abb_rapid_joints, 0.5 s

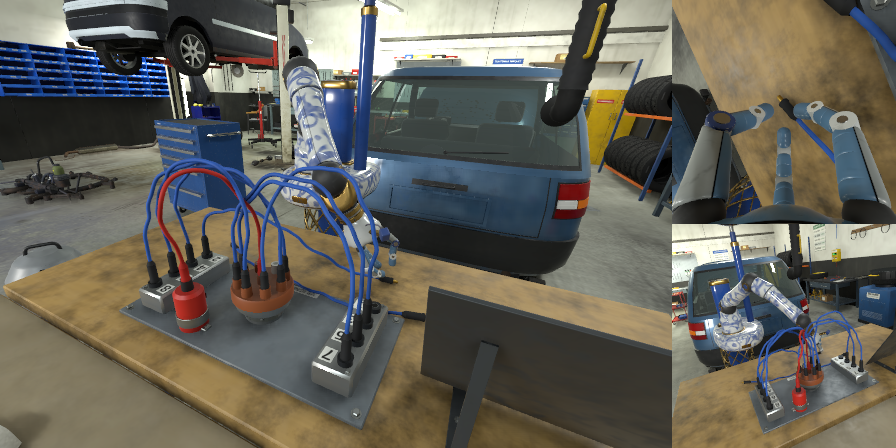R joints -21 59 18 79 24 45 75, 463 411 54, -26 47 -85, 40 -75 -53, 28, tips 0 -22 146, 19 11 146, -19 11 146. Torso joints 584. Base. Camera 1090 559 432, -84 -37 -39, -41 91 3
MoveAbsJ [-20.7,58.7,18.3,79.3,24.0,44.9,74.9], vmax, fine, tool0;
g_MoveTo 27.7;
Set_thumb [0.0,-22.0,146.3];
Set_index [18.9,10.6,146.4];
Set_middle [-18.9,10.9,146.2];
Set_torso [584.0];
Set_base [0.0,0.0,0.0];

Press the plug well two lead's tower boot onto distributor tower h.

MoveAbsJ [-22.6,58.6,16.9,80.7,24.0,41.9,76.9], vmax, fine, tool0;
g_MoveTo 27.3;
Set_thumb [0.0,-22.1,146.2];
Set_index [18.2,9.9,146.2];
Set_middle [-18.1,10.1,145.9];
Set_base [0.1,0.0,0.0];
